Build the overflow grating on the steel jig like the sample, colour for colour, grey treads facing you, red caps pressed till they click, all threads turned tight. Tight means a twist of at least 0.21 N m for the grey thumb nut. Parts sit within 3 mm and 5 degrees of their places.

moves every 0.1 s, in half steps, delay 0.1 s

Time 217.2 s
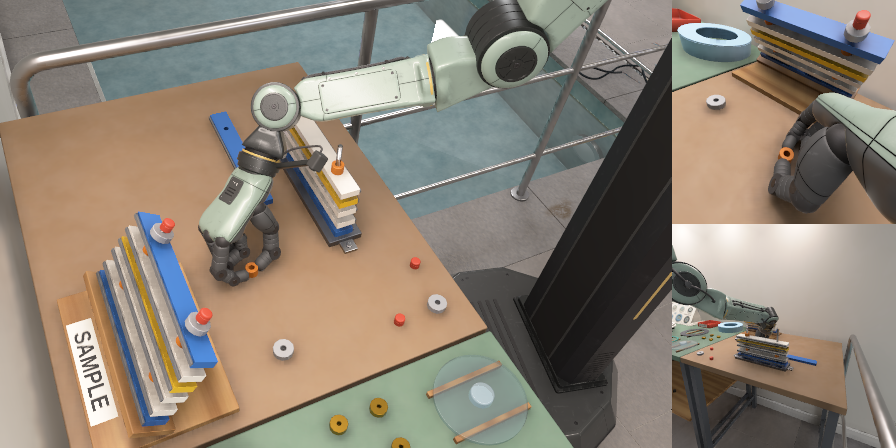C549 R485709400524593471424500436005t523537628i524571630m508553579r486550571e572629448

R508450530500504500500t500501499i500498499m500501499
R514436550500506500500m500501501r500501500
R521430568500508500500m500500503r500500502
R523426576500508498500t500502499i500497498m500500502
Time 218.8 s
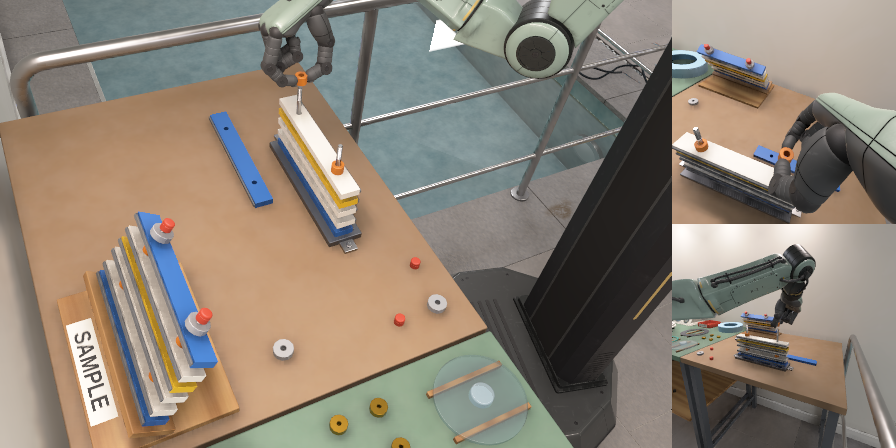C549 R500665464516593466410499457006t523537628i525571630m508554576r486552568e592637467

Rm500499502r500499502
Rm500499504r500499503
Rr500499503
hold
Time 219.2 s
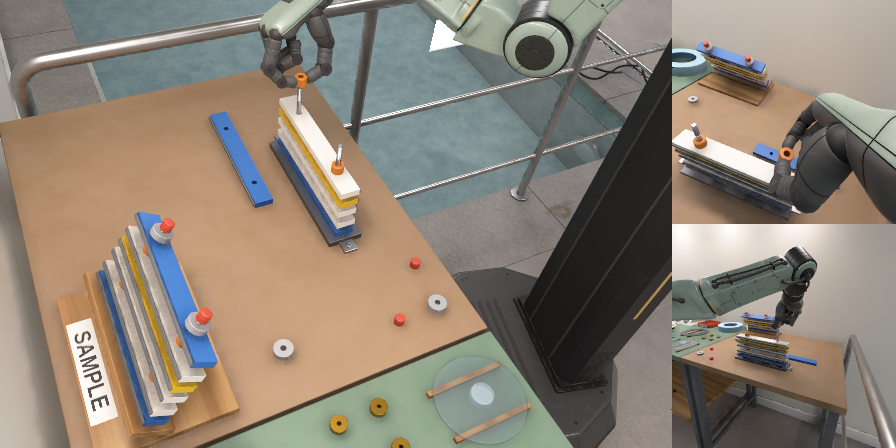C549 R500665464516593466410500457006t523538628i524571631m508553579r486551570e591637468

Rt501501500m500500502r500499502
hold
hold
R500504500
R500508500
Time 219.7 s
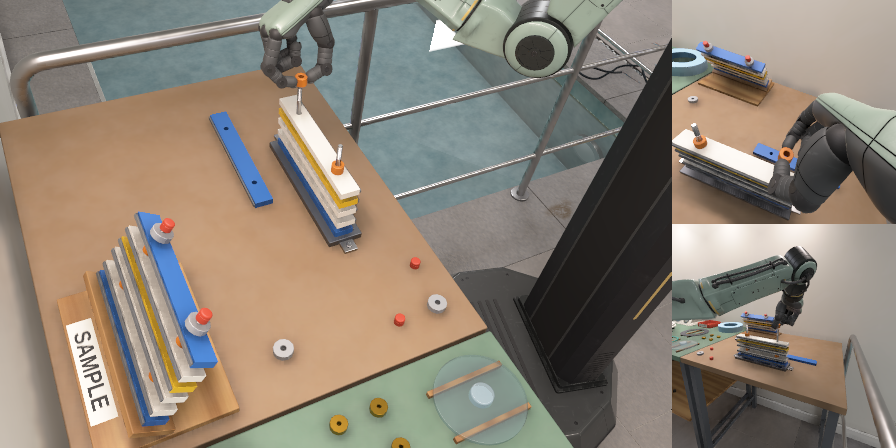C549 R500665464516593466410500457006t523537628i524571631m508553582r486550573e591637468

R500512500
R500516500
R500530500
R500542500
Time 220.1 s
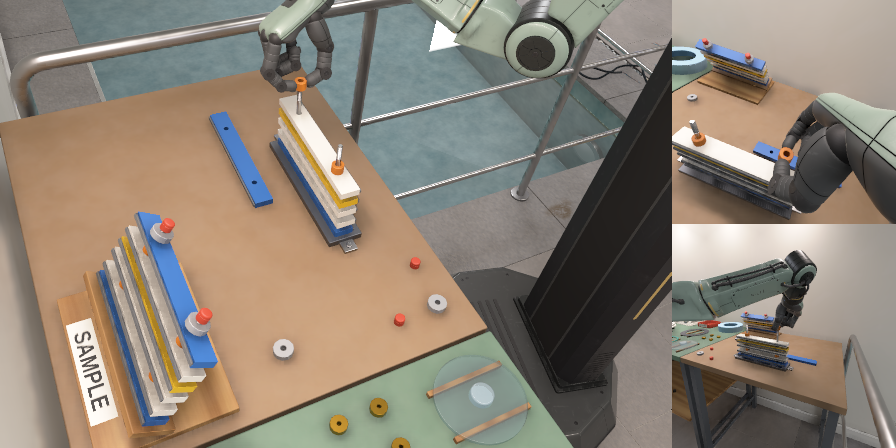C549 R500668464517593466410500457006t523537629i524571631m508553582r486549573e592637468

R500550500
R500550500
R502538498
R502522500t500503499
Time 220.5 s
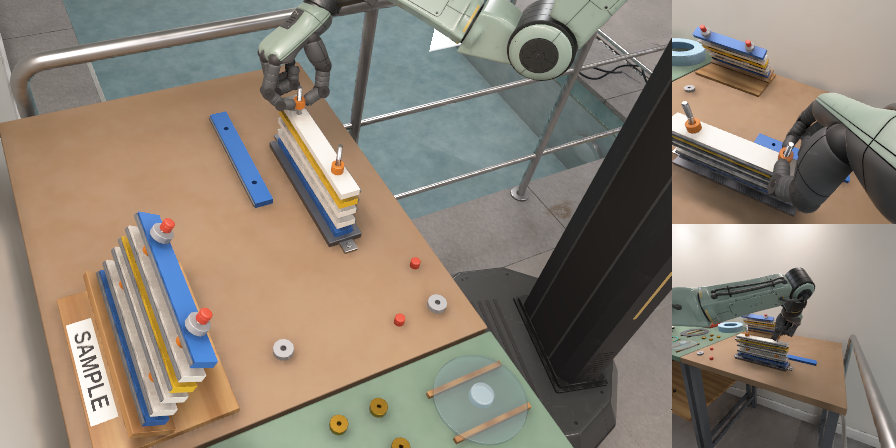C549 R499678464517592466410500456006t523537629i524571630m508553582r486549573e593638467

R500508500t500502499
hold
hold
Rt500501500i500499500
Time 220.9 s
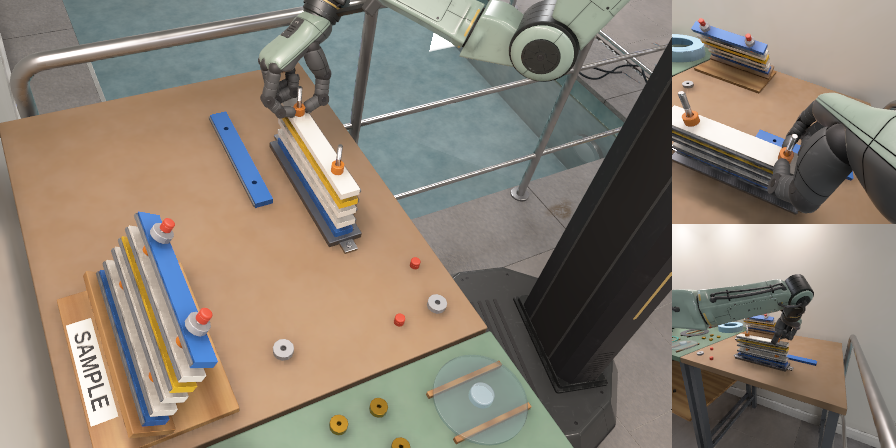C549 R500681464517593466410500457006t523537628i524571630m508553582r486549573e594638467

R500500500t500500501i500499500
Rt500499500i500501500
R500498500t500499500
R498492502t500498500i500501500
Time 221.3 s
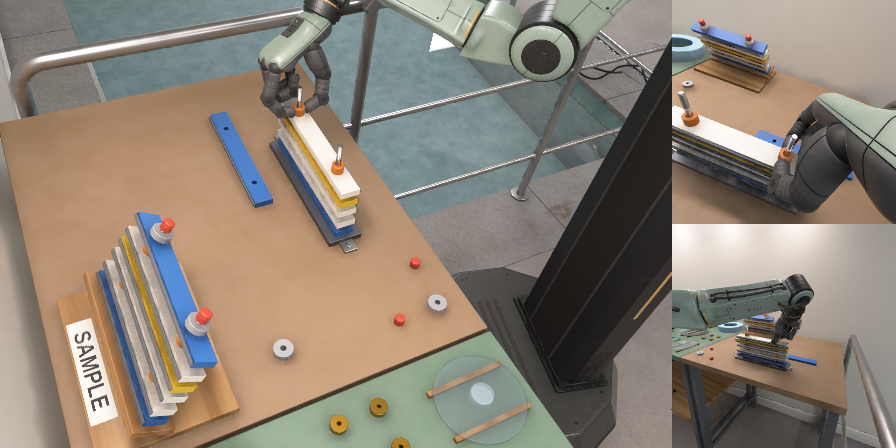C549 R500681464516593466410500457007t523537628i524572631m508553582r486549573e594638467

R493484505i500502500
R474478517500498500500t500495500i499506500
R455478530500496500500t500492502i499510500m500499504r500499503
R435494538502494500500t499490501i498512500m500499506r500499505
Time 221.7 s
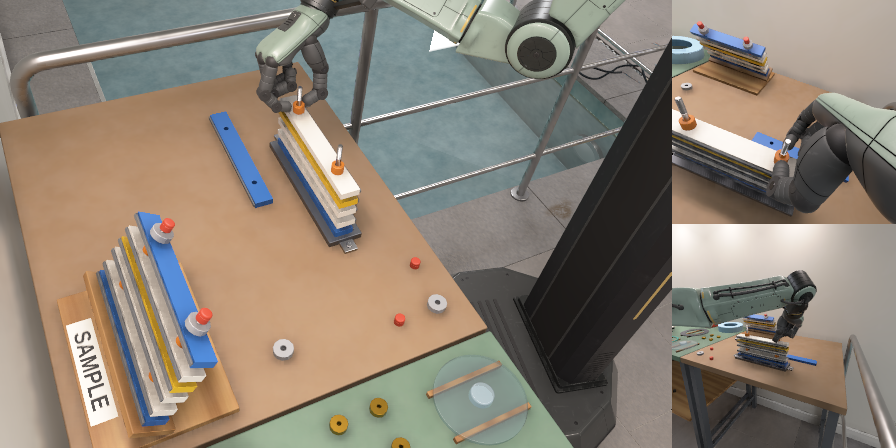C549 R497678466517593466410500456011t523534629i524575631m508553582r486549573e591637468

R425514540504494503500t499490501i499511499m500500506r500499505
R429534526505494503500t499495499i499506500r500500504
R439554508507494506500t500499499m500500502
R448568494509494506500i500501500
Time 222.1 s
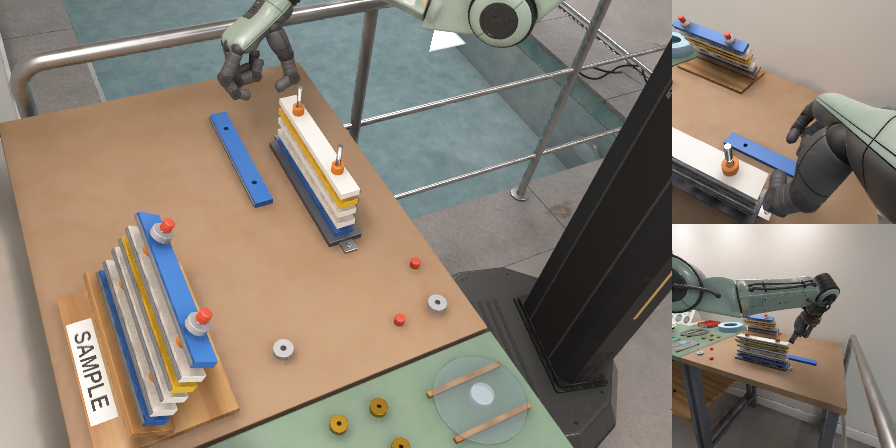C549 R484679473517593468412500452028t522523630i522587630m508552588r486548578e575628475

R462580476511496506500t500501500
R477584463511496508500
R491568464509498508500
R497544473507500506500
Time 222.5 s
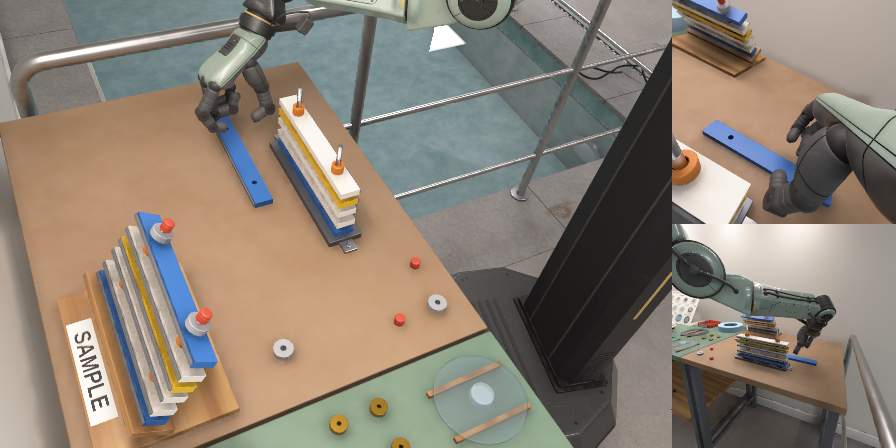C549 R474697469516595475415500448028t522523629i522589630m508552589r486549579e566622475

R503524484
hold
hold
R498500502
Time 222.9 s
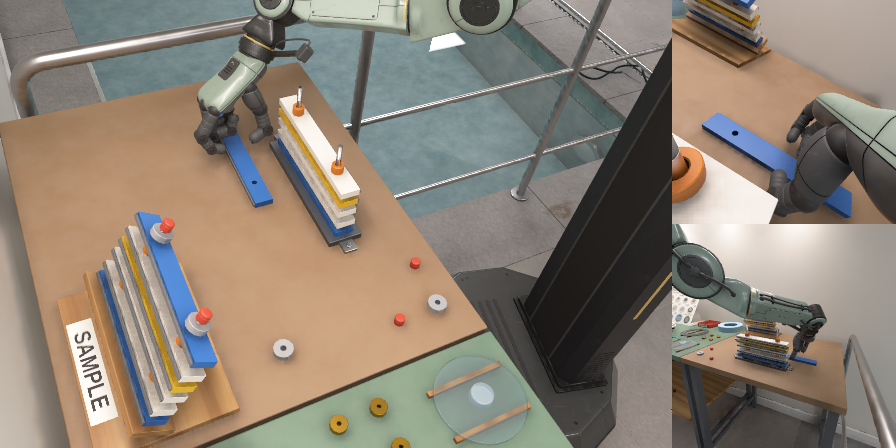C549 R473703466514597478415500448028t522523629i522589630m508552589r486549579e566623473

R500508502
R500514502
R500522502500502502500
R500526502
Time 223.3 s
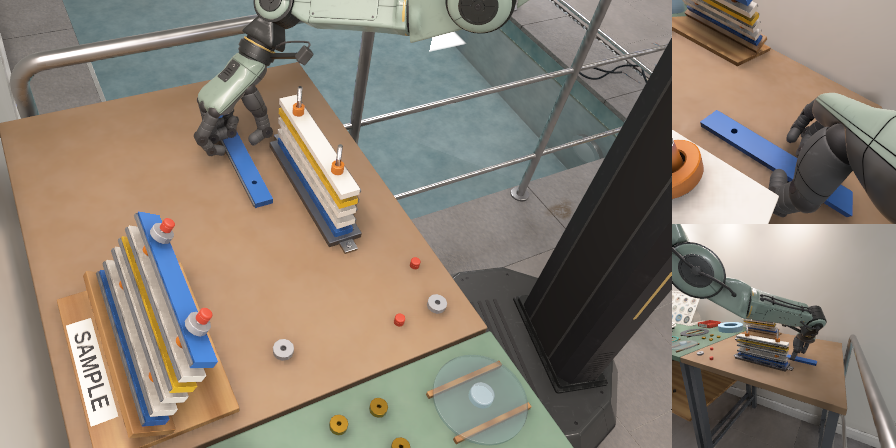C549 R473705466514597478415500448028t522523629i522589630m508552589r486549579e566623473

R500524500
R498514500
R500506500
Rt499500500
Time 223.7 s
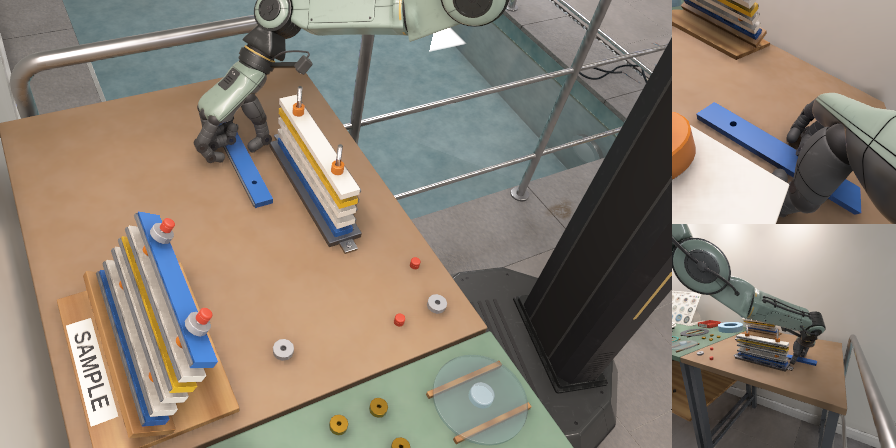C549 R473709466513597477414499448028t523523629i522589630m508552589r486549579e563621474

hold
hold
Rt500504500i500497500
Rt500505500i501495500
hold
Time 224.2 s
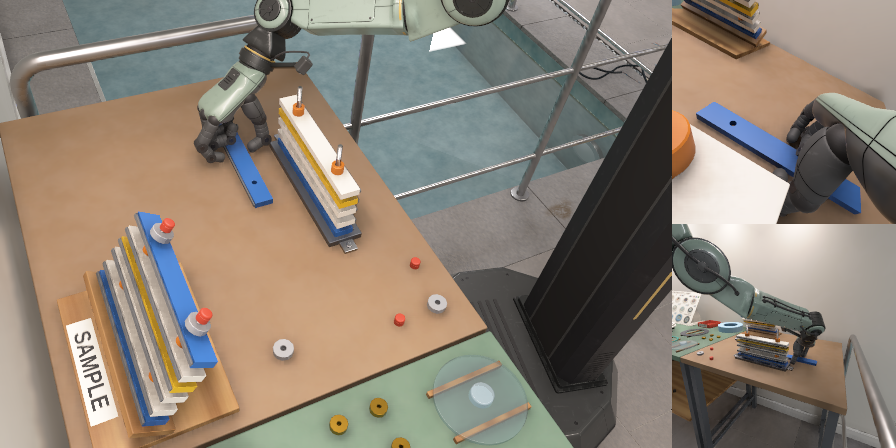C549 R473709466513597478414499448026t522525628i522588630m508552589r486549579e563621474

Rt500504501i501496501
Ri500496501
Ri500495500
Rt499503500i500495500
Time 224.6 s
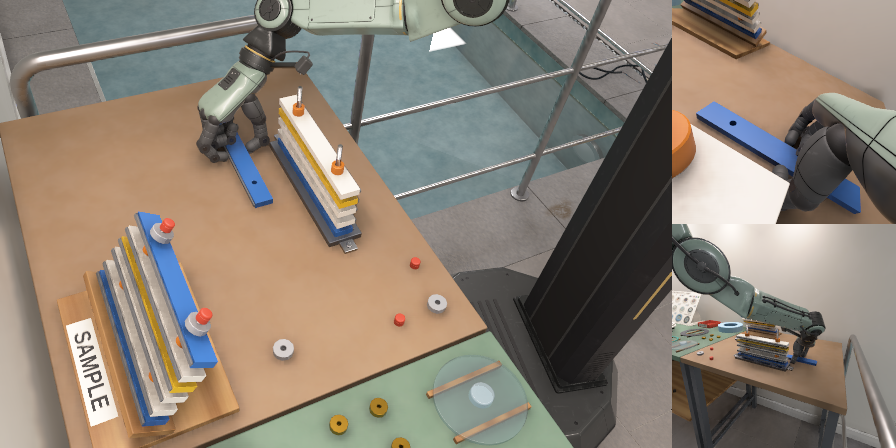C549 R473709466513597478414499448019t523529629i523582631m508552589r486549579e563621474

Rt499499500i500499500
Rt499502499i500498499m500500499r500500499
R502506498t500504499i501496498m500500496r500500496
Rt500505499i501495498
Rt500505499i501494498m500500496r500500496
Rt500505499m500500496r500500497
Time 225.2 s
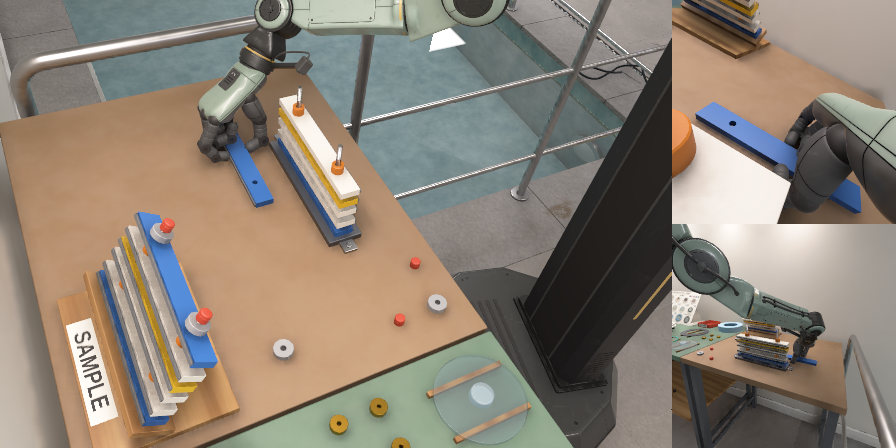C549 R473709466513597478414499449017t523530628i523580630m508552586r486549576e563621474

Ri501493498m500500496r500500497
Rm500500496r500501497
R501500496
R501490496m500500496r500501497
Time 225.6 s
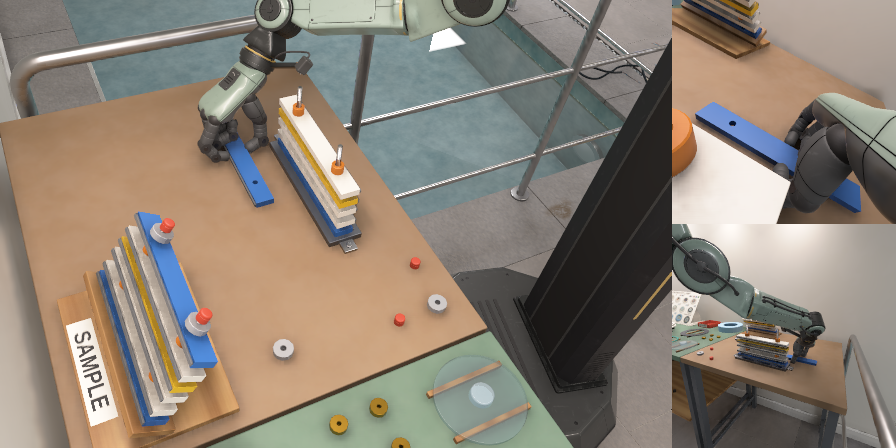C549 R473709467513597478414499449016t523531628i523580630m508552581r486549572e563621474

R500474488500502500500t500504499i501494498r500501497
R499456475500506500500t500502499i501496499m500501497
R502448460500510500500m500501500r500501500
R502448441500516500500m500501501
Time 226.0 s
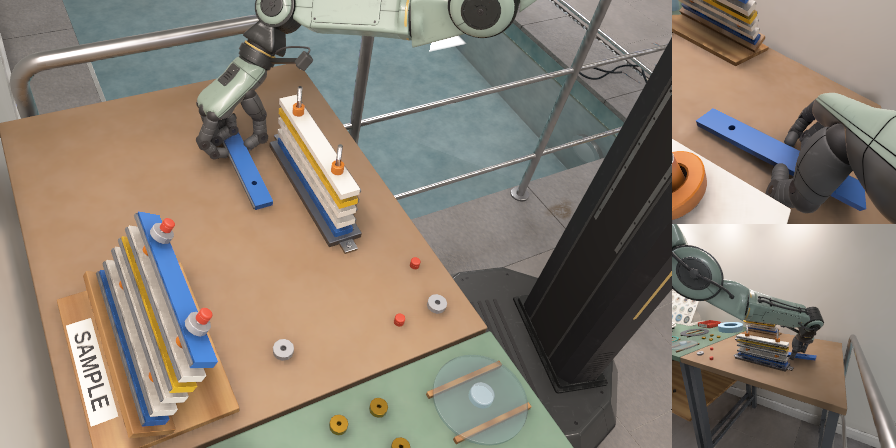C549 R473704464512597478413500450017t523531629i523580631m508553577r486550569e568625471

R503452427500522500500t500503499i500495498
R505460413498528500500i500494497r500500499
R508468402498532500500t500504498m500500499
R512478400500536500500t500505498i501493497m500500498r500501498
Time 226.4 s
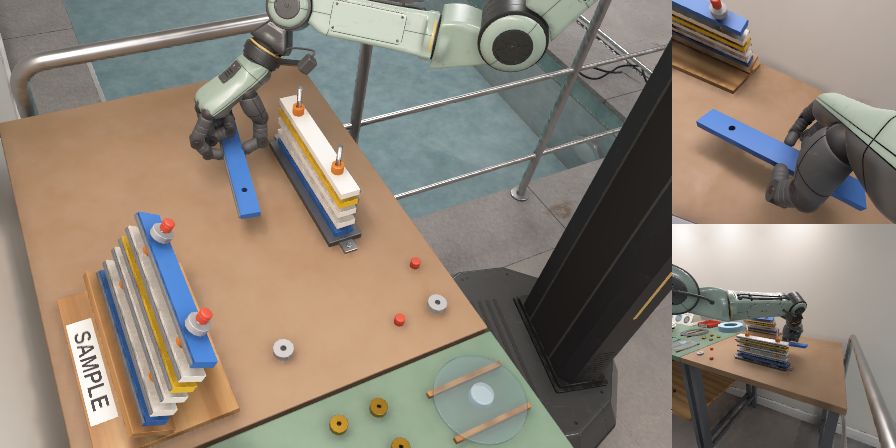C549 R473693448508597476406500465017t523531629i523580631m508554578r486551569e580633461

R517486406500538500500
R518494410498538500500
R519500416498536500500
R522506423498536500500
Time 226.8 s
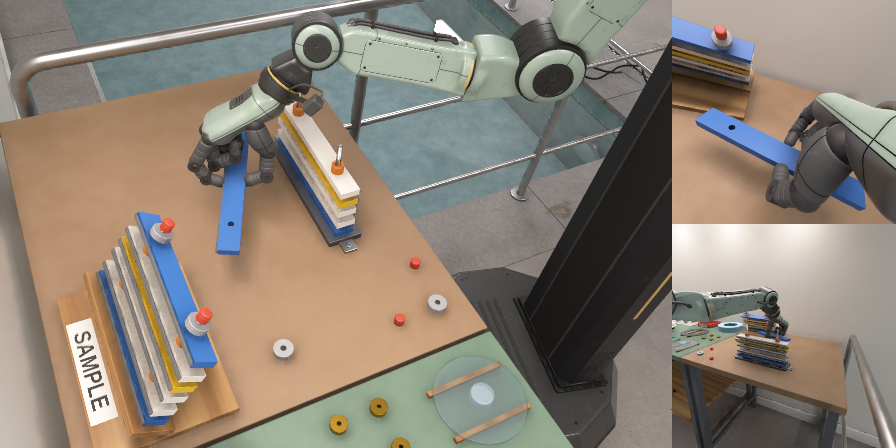C549 R476690427502597475400500493017t522531629i523580631m508554576r486552568e591638452

R525508426500536502500
R528510430500536502500
R532512435498538500500
R531514437498538500500
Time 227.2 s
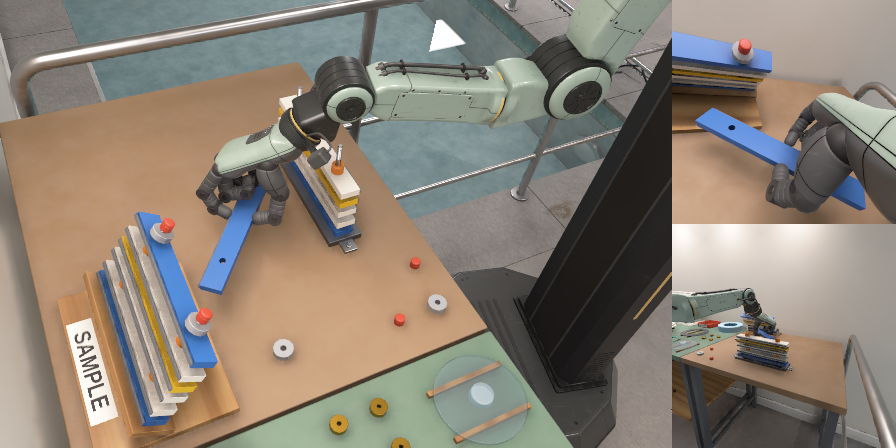C549 R481692411494597475402499521017t522531629i523580631m508554576r486552567e598640446

R537518440500540500500
R543520448500542498500
R547520450500544498500
R556522454498546500500
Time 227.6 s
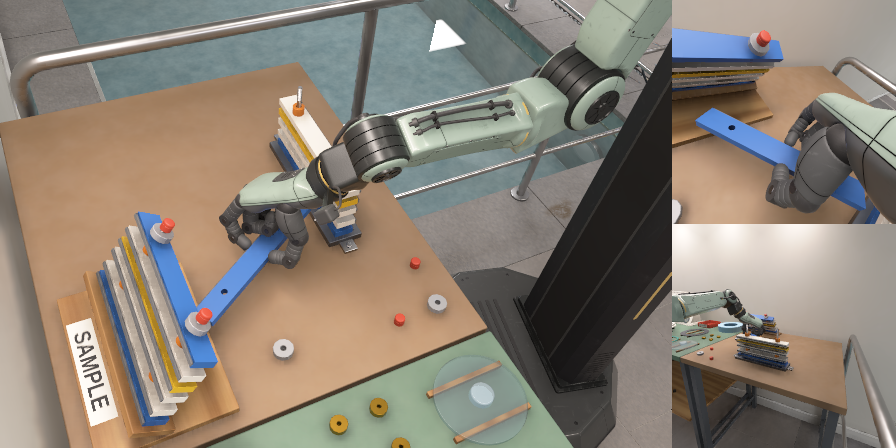C549 R489696398487597478413499550017t522531629i523580631m508554576r486552567e601640440

R571526463498550500500
R579530475500552498500
R580530488500550498500
R574532499500542498500
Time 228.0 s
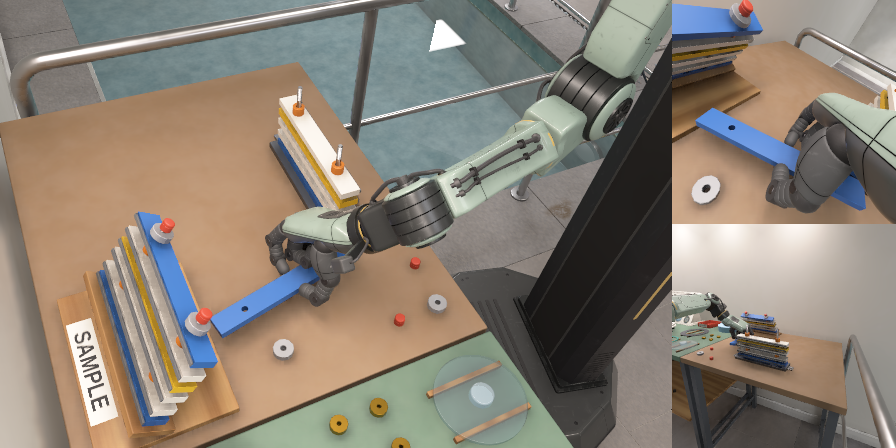C549 R503701390479596484438499578017t522531629i523580631m508554576r486552567e603640434

R552532504500528498500
R529528506499516496500
R511522504
R504516501
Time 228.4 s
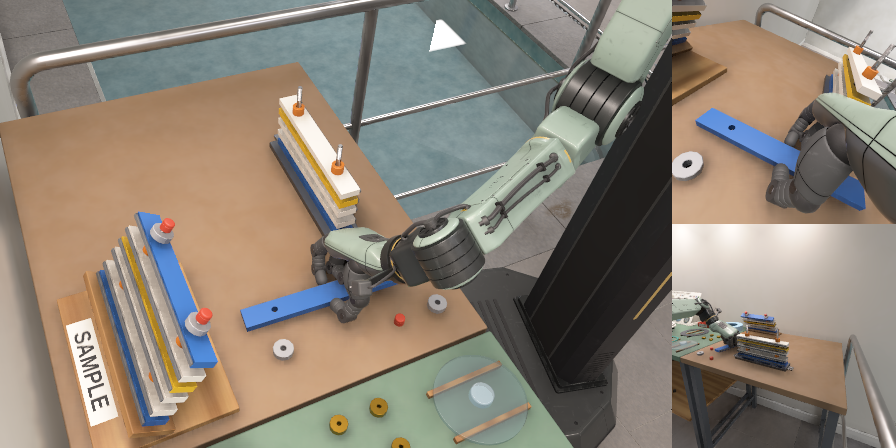C549 R515707390475596489457499590017t522531629i523580631m508554576r486552567e605640432

R500508500
hold
hold
Rt500502499i500497499
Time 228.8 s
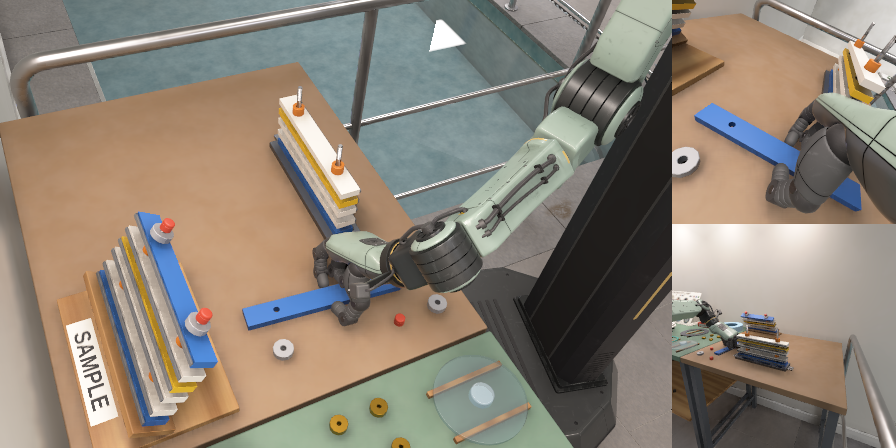C549 R516709390476597489458500591017t522531629i523580630m508554576r486552567e604639432

Rt499500500i500499500
R500500500t500499500i500501500
hold
R500494500t500499500i500501500
R500486500500496500500t500498500i500501500
R498476502502480500500t500494501i499505500m500500501r500500501
R496474501502464498500t500494500i499507500m500499506r500498505
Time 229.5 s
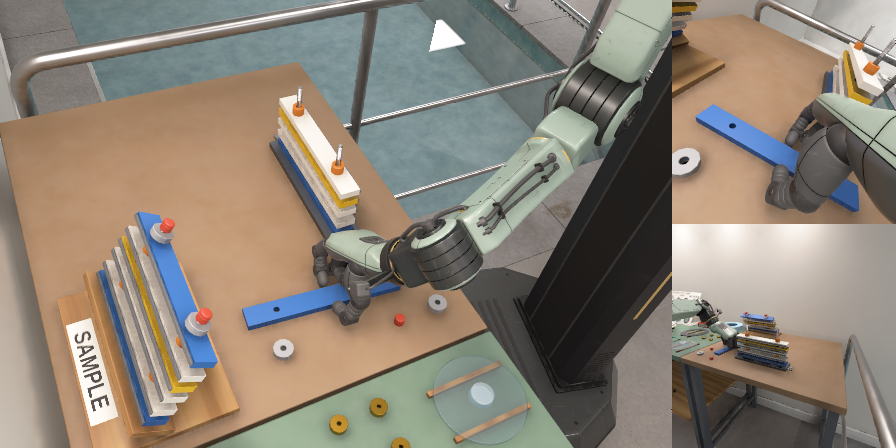C549 R515708390477597489457500590020t522529629i523582631m508554576r486552567e605640432

R496480501503448496500m500500507r500497508
R494488501503438496500m500500507r500497508
R492492500503436496500m500500507r500499506
R494494501502438498500m500499506r500500504
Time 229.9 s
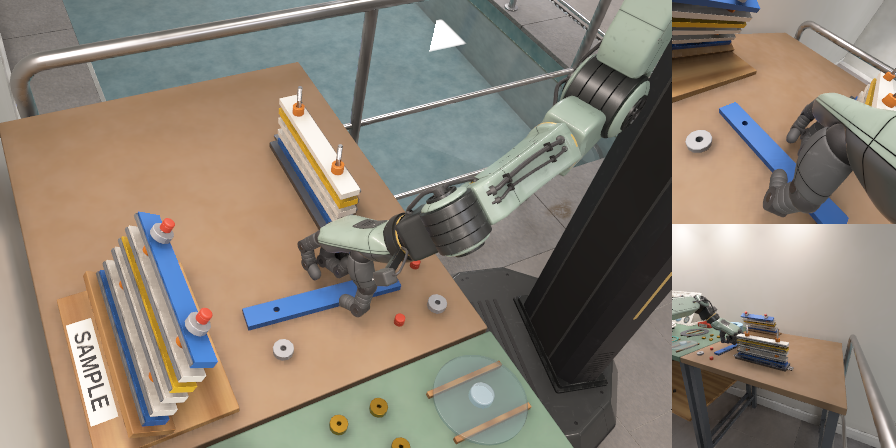C549 R515703390484597484427500568029t522523629i522589631m508553583r486549575e611642441

R494496499504440501500
R494496499504442501500
R496496499502446498500r500500501
R496498499502450500500
